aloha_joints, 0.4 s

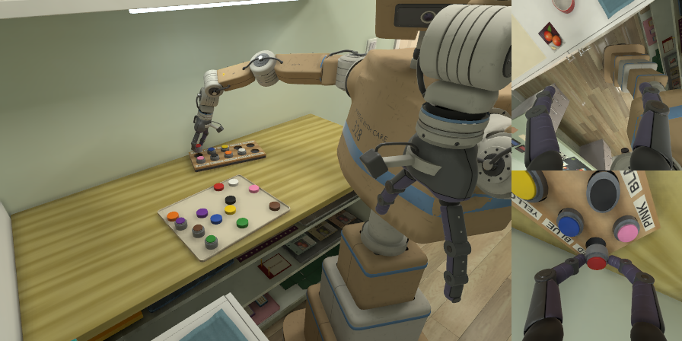R joints 91 44 -128 36 -48 19 36, 520 -611 68, 29 -17 -94, 51 86 0, 31, tips 0 -24 146, 0 24 146. L joints 11 146 23 132 -59 60 -113, 225 341 370, 0 0 -100, 0 -100 0, 126, tips 0 75 146, 0 -74 147. Torso joints 546. Base. Camera 465 595 661, -13 -84 -52, -98 17 -3
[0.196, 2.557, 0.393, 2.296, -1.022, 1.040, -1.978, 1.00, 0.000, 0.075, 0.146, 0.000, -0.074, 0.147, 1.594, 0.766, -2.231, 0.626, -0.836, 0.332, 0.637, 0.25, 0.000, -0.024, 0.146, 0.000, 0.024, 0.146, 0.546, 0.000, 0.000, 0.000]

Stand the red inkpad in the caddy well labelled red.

[0.196, 2.557, 0.393, 2.296, -1.023, 1.041, -1.978, 1.00, 0.000, 0.075, 0.146, 0.000, -0.074, 0.147, 1.504, 0.705, -2.260, 0.479, -0.771, 0.415, 0.645, 0.13, 0.000, -0.007, 0.140, 0.000, -0.001, 0.137, 0.546, 0.000, 0.000, 0.000]
